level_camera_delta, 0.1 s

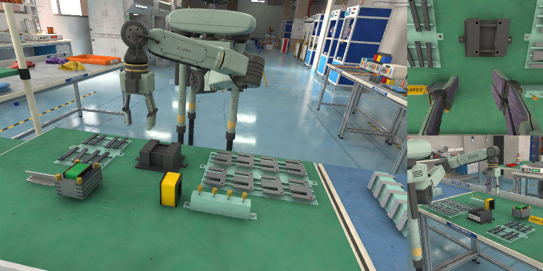R -178 279 687, 0 100 1, 98 0 -18, 60. Base. Camera 466, 2 42 91, 100 -6 0

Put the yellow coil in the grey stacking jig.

R536511460499500500500 B500500500
